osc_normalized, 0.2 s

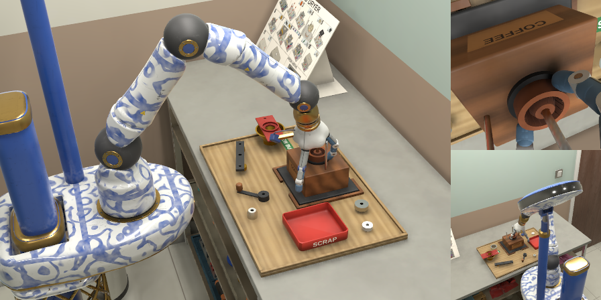R 558 -15 106, 24 25 -94, 65 67 35, 107, tips 0 -112 126, 32 17 149, -31 17 148. Base. Camera -11 -1308 1115, 20 80 -57, 96 -28 -6

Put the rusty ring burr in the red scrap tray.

[0.000, 0.000, 0.000, 0.000, 0.000, 0.000, -0.29, 0.000, 0.000, 0.000, 0.000, 0.000, 0.000, 0.000, 0.000, 0.000, 0.000, 0.000, 0.000]
